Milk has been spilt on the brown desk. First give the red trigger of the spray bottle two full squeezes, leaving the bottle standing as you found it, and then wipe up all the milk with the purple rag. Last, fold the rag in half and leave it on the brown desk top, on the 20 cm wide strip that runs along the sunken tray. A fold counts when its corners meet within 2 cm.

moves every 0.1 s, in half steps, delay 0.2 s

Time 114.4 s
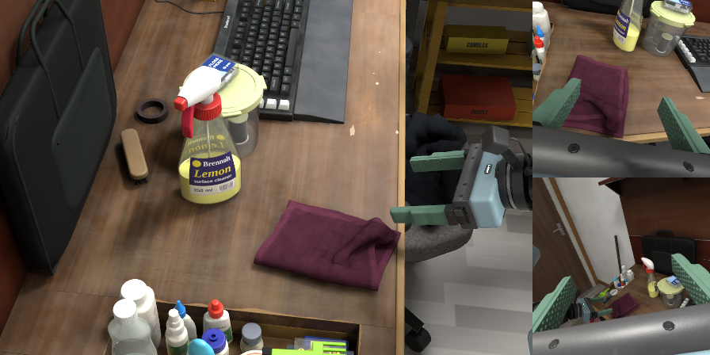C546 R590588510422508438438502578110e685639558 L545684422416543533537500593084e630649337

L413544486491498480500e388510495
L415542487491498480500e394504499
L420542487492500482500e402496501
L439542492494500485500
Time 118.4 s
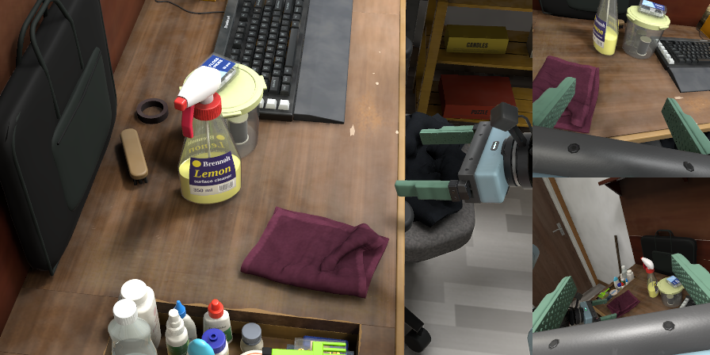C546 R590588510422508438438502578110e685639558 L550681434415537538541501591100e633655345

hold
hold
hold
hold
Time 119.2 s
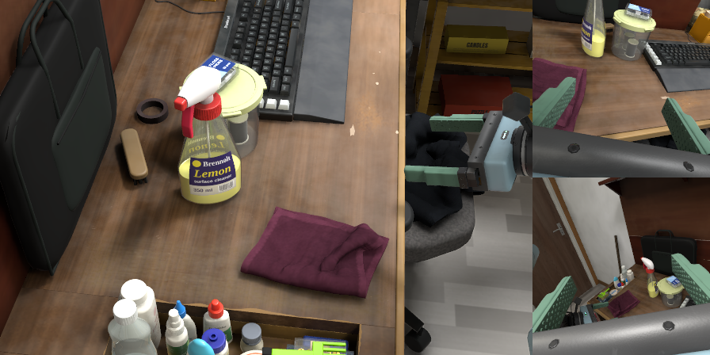C546 R590588510422508438438502578110e685639558 L553680438415534540543500590100e635656348

hold
hold
hold
hold
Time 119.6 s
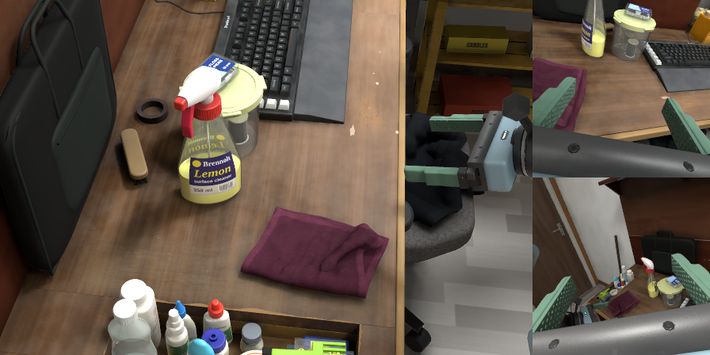C546 R590588510422508438438502578110e685639558 L553680438415534540543500590100e635656348

done
